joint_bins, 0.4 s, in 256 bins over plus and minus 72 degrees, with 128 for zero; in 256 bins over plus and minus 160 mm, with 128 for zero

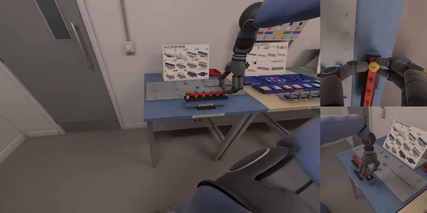R joints 12 129 -17 119 -71 34 -50, 445 -667 89, -5 1 -100, -96 29 5, 19, tips 0 -24 158, 15 16 160, -15 19 160. Torso joints 459. Base. Camera 128 -48 428, 69 -36 -63, -47 -88 0

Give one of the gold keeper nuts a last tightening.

124 130 135 125 127 132 130 59 128 123 129 128 142 129 128 136 128 128 128 128 128
